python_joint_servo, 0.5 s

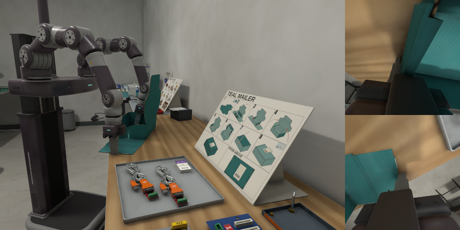R joints 12 57 26 69 -1 28 -17, 502 -282 12, 0 -1 -100, 12 -99 1, 0. L joints -6 57 18 85 2 34 11, 418 146 21, -26 1 -97, 11 -99 -4, 15. Torso joints 786. Base. Camera 922 -988 355, -24 95 -22, 97 25 3
right.servo_j([0.202, 0.996, 0.455, 1.208, -0.020, 0.482, -0.304])
right.gripper.move(0.000)
left.servo_j([-0.108, 1.000, 0.316, 1.492, 0.030, 0.597, 0.201])
left.gripper.move(0.015)
torso.move(0.786)
base.move(0.000, 0.000, 0.000)

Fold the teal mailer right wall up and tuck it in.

right.servo_j([0.229, 0.934, 0.439, 1.237, 0.158, 0.576, -0.485])
left.servo_j([-0.111, 1.033, 0.306, 1.463, 0.023, 0.639, 0.212])
left.gripper.move(0.013)
